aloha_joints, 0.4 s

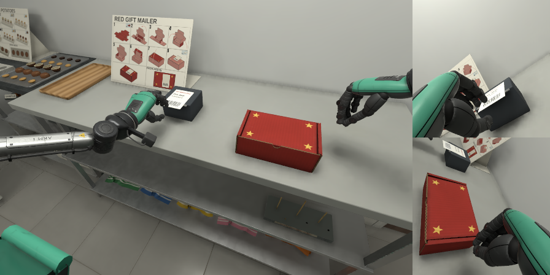R joints 75 43 -56 82 91 -67 -23, 595 -139 1019, 2 12 -99, 57 81 11, 0, tips 15 42 124, 21 52 126, 4 51 125, -13 54 122, -28 54 110. L joints 101 91 -123 120 -36 -35 121, 539 365 971, 71 0 -70, -70 -1 -71, 23, tips 15 -28 124, 21 -66 126, 4 -66 125, -12 -66 122, -28 -69 110. Torso joints 267. Base. Head 22 38. Camera 124 32 1326, 66 29 -69, 37 -93 -4
[1.764, 1.587, -2.147, 2.099, -0.627, -0.620, 2.108, 0.24, 0.015, -0.028, 0.124, 0.021, -0.066, 0.126, 0.004, -0.066, 0.125, -0.012, -0.066, 0.122, -0.028, -0.069, 0.110, 1.301, 0.748, -0.981, 1.439, 1.580, -1.168, -0.399, 0.00, 0.015, 0.042, 0.124, 0.021, 0.052, 0.126, 0.004, 0.051, 0.125, -0.013, 0.054, 0.122, -0.028, 0.054, 0.110, 0.267, 0.000, 0.000, 0.000, 0.383, 0.665]

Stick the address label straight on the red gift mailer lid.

[1.754, 1.541, -2.147, 2.050, -0.650, -0.615, 2.153, 0.24, 0.015, -0.028, 0.124, 0.021, -0.065, 0.126, 0.004, -0.066, 0.125, -0.012, -0.066, 0.122, -0.028, -0.069, 0.110, 1.302, 0.745, -0.984, 1.436, 1.575, -1.168, -0.397, 0.00, 0.015, 0.049, 0.122, 0.021, 0.048, 0.124, 0.004, 0.049, 0.124, -0.013, 0.051, 0.121, -0.028, 0.053, 0.110, 0.267, 0.000, 0.000, 0.000, 0.382, 0.665]
